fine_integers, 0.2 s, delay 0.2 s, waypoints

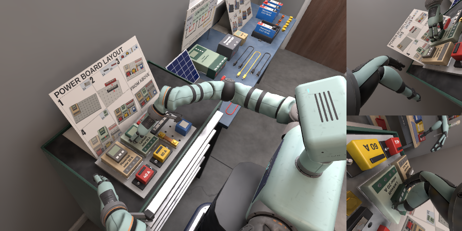R 544 80 68, 40 1 -92, 0 100 1, 47, tips 12 8 104, 18 68 105, 4 68 105. L 471 329 136, 42 -8 -91, -82 41 -41, 77, tips 13 6 105, 18 -84 106, 3 -84 106. Base. Camera 221 463 830, 28 -56 -78, -83 -55 10
54388,7996,6838,-22,27265,165,4693,1232,846,10445,1788,6780,10546,360,6818,10524,47076,32931,13633,-14995,23561,-4271,7745,1272,566,10469,1764,-8437,10576,310,-8441,10552,0,0,0

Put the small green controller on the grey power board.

54290,7909,7391,-30,27174,162,5021,1215,706,10448,1789,6889,10546,354,6929,10525,47072,32923,13632,-15090,23549,-4245,7712,1275,577,10492,1761,-8433,10577,313,-8460,10551,10,53,0
